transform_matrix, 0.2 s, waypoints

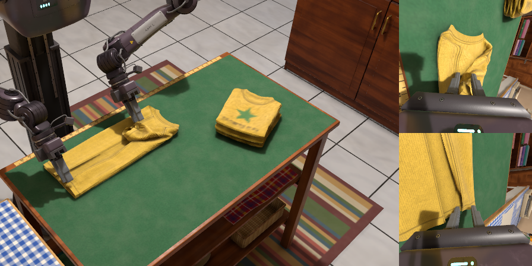R 442 -221 36, 66 0 -75, 75 0 66, 26. L 373 99 40, 66 0 -75, 75 0 66, 26. Base. Camera 1338 -623 1121, -49 53 -69, 69 72 6
right matrix: -0.006 0.748 0.663 0.442 1.000 0.005 0.004 -0.221 0.000 0.663 -0.748 0.036; gripper: 0.026
left matrix: -0.001 0.747 0.665 0.373 1.000 0.001 0.001 0.099 0.000 0.665 -0.747 0.040; gripper: 0.026
base: 0.000 0.000 0.000

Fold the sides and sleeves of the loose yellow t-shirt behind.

right matrix: -0.006 0.747 0.665 0.438 1.000 0.005 0.004 -0.221 0.000 0.665 -0.747 0.039
left matrix: -0.001 0.747 0.665 0.369 1.000 0.001 0.001 0.099 0.000 0.665 -0.747 0.043
